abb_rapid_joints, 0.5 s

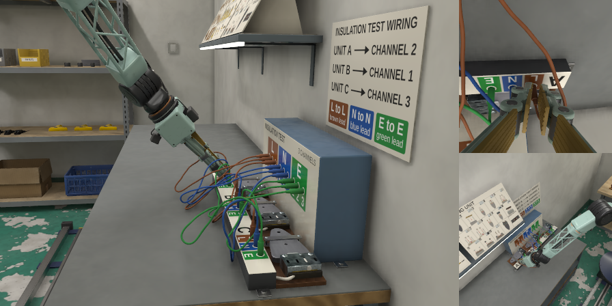R joints -59 65 70 -68 29 120, 755 894 68, 64 18 -74, 0 97 24, 11. Torso joints 157. Base. Camera 618 -262 404, 14 96 -24, 99 -14 1
MoveAbsJ [-58.6,65.1,69.6,-68.1,29.2,120.4], vmax, fine, tool0;
g_MoveTo 10.7;
Set_torso [157.2];
Set_base [0.0,0.0,0.0];

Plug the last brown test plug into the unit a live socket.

MoveAbsJ [-58.6,65.1,69.3,-67.0,29.3,119.3], vmax, fine, tool0;
g_MoveTo 21.0;
